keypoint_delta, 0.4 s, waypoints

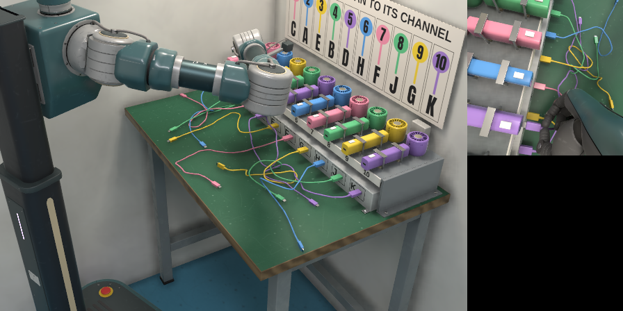R 99 782 1449, 12 75 65, 21 62 -76, 0, tips 17 36 107, 19 51 108, 7 44 67, -10 42 60, -22 40 54. Base. Camera 892, 0 55 83, 100 0 0

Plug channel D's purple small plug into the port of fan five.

R505500502500500501500500501t501505498i501495497m500500502r500500501l501499501 B500500500
